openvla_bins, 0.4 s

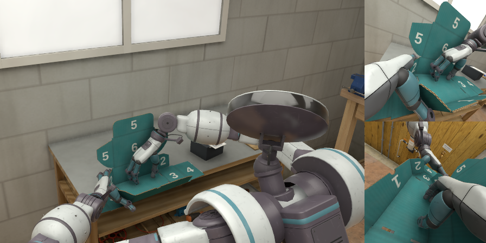R -159 233 1623, -6 89 45, -83 21 -52, 60, tips 21 18 153, 30 98 155, 6 98 154. L -229 278 1535, 61 31 73, 52 54 -66, 119, tips 21 44 130, 30 -162 129, 6 -160 131. Base. Camera 1784, 5 -89 -45

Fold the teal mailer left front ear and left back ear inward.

128 128 128 128 128 128 122 128 128 128 127 128 128 128 128 128 129 128 130 131 118 125 255 128 129 127 129 129 128 128 128 128 128 128 128
